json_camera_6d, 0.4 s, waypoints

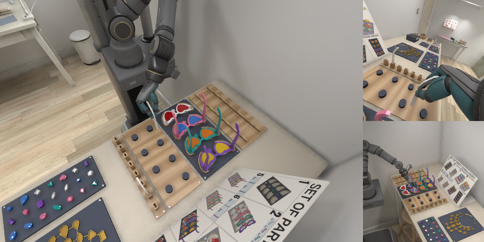R -100 -20 578, 23 82 52, -86 43 -29, 0, tips 13 31 104, 14 44 106, 6 37 55. Base. Camera 1434, -2 -57 -82
{"arm": {"position": [-0.100, -0.020, 0.578], "rotation": [0.458, 0.382, -0.803, -0.858, 0.428, -0.285], "gripper": 0.000, "thumb": [0.013, 0.031, 0.104], "index": [0.014, 0.044, 0.106], "middle": [0.006, 0.037, 0.055]}, "base": [0.000, 0.000, 0.000]}

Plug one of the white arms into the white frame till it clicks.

{"arm": {"position": [0.003, -0.120, 0.659], "rotation": [0.459, 0.389, -0.799, -0.858, 0.427, -0.285], "gripper": 0.000, "thumb": [0.013, 0.037, 0.103], "index": [0.015, 0.037, 0.104], "middle": [0.005, 0.037, 0.055]}, "base": [0.000, 0.000, 0.000]}
